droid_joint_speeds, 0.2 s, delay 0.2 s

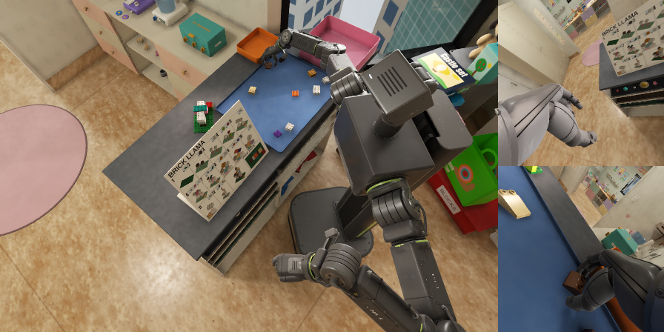R joints 145 117 -142 45 103 -47 -52, 232 -772 23, 0 0 -100, 92 -38 0, 42, tips 13 12 105, 20 67 105, 5 67 105, -8 34 56, -18 32 50. L joints 134 90 -102 134 94 -81 31, 381 299 361, 0 0 -100, -97 26 0, 30, tips 13 -10 104, 12 -69 105, 5 -37 63, -8 -34 55, -17 -32 50. Torso joints 720. Base. Camera 454 389 1157, -2 -45 -89, -99 15 -6

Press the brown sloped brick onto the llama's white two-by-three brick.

[0.01, 0.01, 0.01, 0.00, -0.02, -0.01, 0.00, 0.48, 0.000, 0.000, 0.000, 0.000, 0.000, 0.000, 0.000, 0.000, 0.000, 0.000, 0.000, 0.000, 0.000, 0.000, 0.000, 0.00, 0.00, 0.00, 0.00, 0.00, 0.00, 0.00, 0.63, 0.000, 0.000, 0.000, 0.000, 0.000, 0.000, 0.000, 0.000, 0.000, 0.000, 0.000, 0.000, 0.000, 0.000, 0.000, 0.000, 0.000, 0.000, 0.00]
